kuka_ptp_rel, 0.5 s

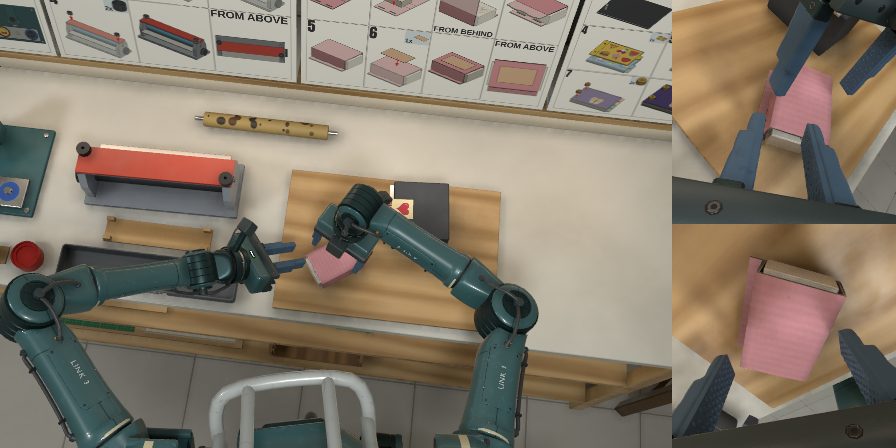R joints 72 18 -76 79 -98 89 90, 492 -26 76, -10 18 -98, -53 -84 -10, 84. L joints 103 41 -135 109 -109 -2 30, 481 57 88, 34 -75 -57, -83 -52 19, 30. Torso joints 391. Base. Camera 46 -39 1496, 34 1 -94, 4 -100 0

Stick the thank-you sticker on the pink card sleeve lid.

R: PTP_REL {A1 1.07, A2 0.32, A3 -1.61, A4 0.27, A5 1.00, A6 -1.12, A7 -45.74}
L: PTP_REL {A1 3.53, A2 -10.24, A3 -8.18, A4 -15.69, A5 -32.47, A6 -18.03, A7 56.17}
L: GRIP(30.0)
